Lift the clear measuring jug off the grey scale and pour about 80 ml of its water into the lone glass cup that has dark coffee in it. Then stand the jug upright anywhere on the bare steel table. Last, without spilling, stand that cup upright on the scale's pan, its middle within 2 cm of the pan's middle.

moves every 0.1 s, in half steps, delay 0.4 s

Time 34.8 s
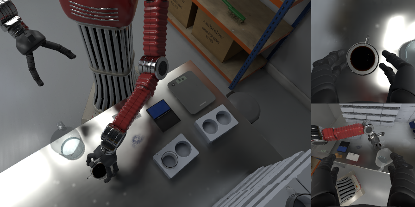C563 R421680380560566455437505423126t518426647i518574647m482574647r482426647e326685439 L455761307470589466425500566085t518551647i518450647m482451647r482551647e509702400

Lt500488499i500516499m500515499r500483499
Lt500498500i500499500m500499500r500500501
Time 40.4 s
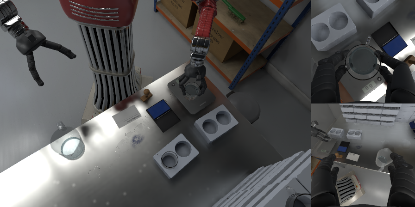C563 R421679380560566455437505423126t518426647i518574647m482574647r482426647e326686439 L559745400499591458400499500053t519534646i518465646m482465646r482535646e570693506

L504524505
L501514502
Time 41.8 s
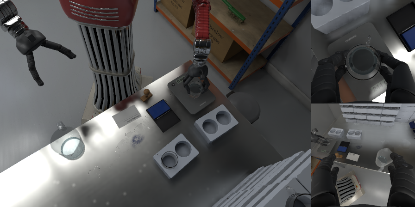C563 R421679380560566455437505423126t518426647i518574647m482574647r482426647e326686439 L564758407502591458400500495053t519534646i518465646m482465646r482535646e564694513

Lt500509500i500488499m500488499
Lt500502500i500496500m500496500r500504500
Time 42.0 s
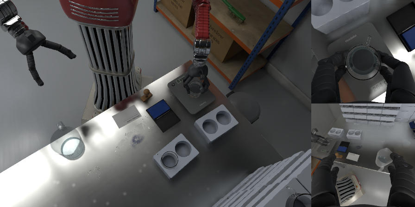C563 R421679380560566455437505423126t518426647i518574647m482574647r482426647e326686439 L564758407502591458400500495056t518536646i518464646m482464647r482537647e564694513

hold
L499490504i500501500m500501500r500499500
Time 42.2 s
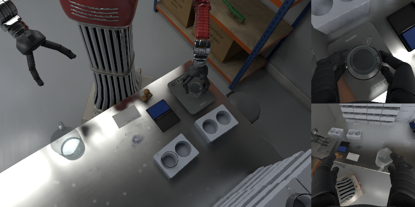C563 R421679380560566455437505423126t518426647i518574647m482574647r482426647e326686439 L564759407502591459400500495079t518548646i518453647m482453647r482547647e564694513

L500480508r500499500
L500462515e495488518
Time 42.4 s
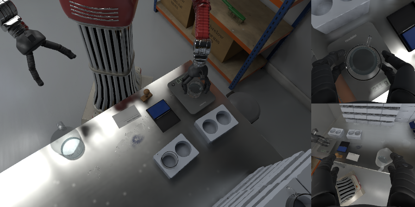C563 R421679380560566455437505423126t518426647i518574647m482574647r482426647e326686439 L564759407502591459400500495087t518551647i518448646m482449647r482552647e564694513

L503442522496500499500e476494531
L508424525489500499500e448512541
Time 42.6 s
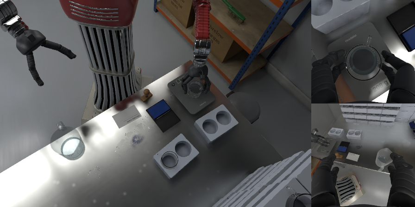C563 R421679380560566455437505423126t518426647i518574647m482574647r482426647e326686439 L564758407502591459400500495085t518550647i518449647m482449647r482551647e564694513

L514412523485500498500e427528540
L516418518483500499500e427532529
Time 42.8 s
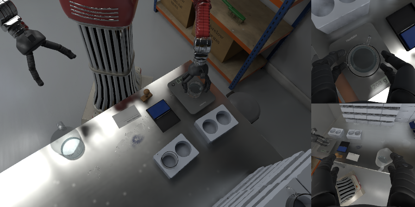C563 R421679380560566455437505423126t518426647i518574647m482574647r482426647e326685439 L564754409502591458400500495084t518550647i518450647m482450647r482551647e564692515

L518436509483500499500e442530516
L514458504487500500500e463522508
